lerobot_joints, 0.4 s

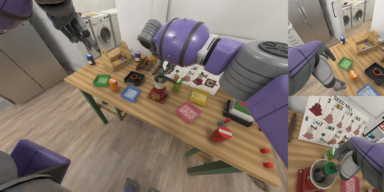R joints 111 -5 -91 62 55 -101 106, 584 55 192, 0 -1 -100, 74 -67 0, 17, tips 6 44 115, 25 73 125, 6 77 127, -10 40 64. L joints 132 73 -81 129 70 -114 120, 429 326 358, 32 -11 -94, -36 -93 -1, 44, tips 15 -6 124, 15 -87 125, 6 -43 74, -10 -40 66. Torso joints 475. Base. Head 18 49. Camera 138 21 501, 62 21 -76, 31 -95 0
{"right_j1.pos": 111.2, "right_j2.pos": -5.2, "right_j3.pos": -90.9, "right_j4.pos": 61.8, "right_j5.pos": 55.5, "right_j6.pos": -101.4, "right_j7.pos": 105.5, "right_grip.pos": 17, "right_thumb_x.pos": 5.9, "right_thumb_y.pos": 43.7, "right_thumb_z.pos": 114.6, "right_index_x.pos": 24.7, "right_index_y.pos": 73.4, "right_index_z.pos": 124.9, "right_middle_x.pos": 5.7, "right_middle_y.pos": 77.0, "right_middle_z.pos": 126.9, "right_ring_x.pos": -9.8, "right_ring_y.pos": 39.6, "right_ring_z.pos": 64.2, "left_j1.pos": 131.7, "left_j2.pos": 72.6, "left_j3.pos": -80.9, "left_j4.pos": 128.8, "left_j5.pos": 69.9, "left_j6.pos": -113.7, "left_j7.pos": 119.5, "left_grip.pos": 46, "left_thumb_x.pos": 15.3, "left_thumb_y.pos": -6.0, "left_thumb_z.pos": 124.5, "left_index_x.pos": 14.7, "left_index_y.pos": -87.2, "left_index_z.pos": 125.0, "left_middle_x.pos": 6.4, "left_middle_y.pos": -43.3, "left_middle_z.pos": 74.2, "left_ring_x.pos": -9.9, "left_ring_y.pos": -40.1, "left_ring_z.pos": 65.7, "t1.pos": 475.4, "forward.pos": 0.0, "left.pos": 0.0, "turn_left.pos": 0.0, "pan.pos": 18.4, "tilt.pos": 49.4}

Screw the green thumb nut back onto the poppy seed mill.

{"right_j1.pos": 111.1, "right_j2.pos": -6.1, "right_j3.pos": -90.7, "right_j4.pos": 61.9, "right_j5.pos": 55.9, "right_j6.pos": -101.0, "right_j7.pos": 105.7, "right_grip.pos": 59, "right_thumb_x.pos": 17.0, "right_thumb_y.pos": 10.5, "right_thumb_z.pos": 123.9, "right_index_x.pos": 23.5, "right_index_y.pos": 76.7, "right_index_z.pos": 124.9, "right_middle_x.pos": 5.7, "right_middle_y.pos": 78.0, "right_middle_z.pos": 125.9, "right_ring_x.pos": -9.8, "right_ring_y.pos": 40.2, "right_ring_z.pos": 66.0, "left_j1.pos": 131.8, "left_j2.pos": 72.5, "left_j3.pos": -80.8, "left_j4.pos": 128.9, "left_j5.pos": 70.0, "left_j6.pos": -113.9, "left_j7.pos": 119.6, "left_grip.pos": 46, "left_thumb_x.pos": 15.3, "left_thumb_y.pos": -5.5, "left_thumb_z.pos": 124.5, "left_index_x.pos": 14.7, "left_index_y.pos": -87.2, "left_index_z.pos": 125.0, "left_middle_x.pos": 6.4, "left_middle_y.pos": -43.3, "left_middle_z.pos": 74.3, "left_ring_x.pos": -10.0, "left_ring_y.pos": -40.7, "left_ring_z.pos": 65.6, "t1.pos": 475.3, "forward.pos": -0.2, "left.pos": 0.8, "turn_left.pos": 0.1, "pan.pos": 18.4, "tilt.pos": 49.4}
